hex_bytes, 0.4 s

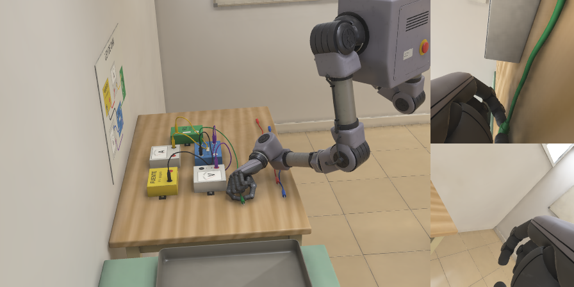R 418 710 2177, -8 97 21, -55 -22 81, 10, tips 16 28 109, 22 64 110, 5 43 74, -11 40 66, -27 37 60. L 34 914 1507, 1 68 -73, 94 25 25, 0, tips 15 -35 107, 22 -56 109, 5 -44 70, -11 -40 62, -27 -38 56. Base. Camera 918, -2 42 91, 100 6 0

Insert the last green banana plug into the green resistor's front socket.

800800800800800800E4D8008008008008008008008008008008008008008008006AC7505C2750A708D9FFF8077F27F97FF8077FB8007FF7D17FF7F37DC7FF7F37E4800800800
